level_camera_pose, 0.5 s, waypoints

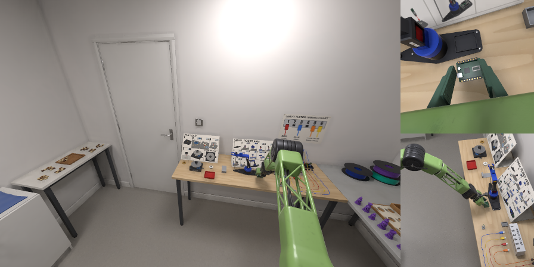R 556 916 1065, 8 80 59, 99 0 -12, 50. Base. Camera 970, 0 42 91, 100 0 0
R639729516508580559599500488050 B500500500

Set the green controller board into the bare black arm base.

R640728527510580559599500484041
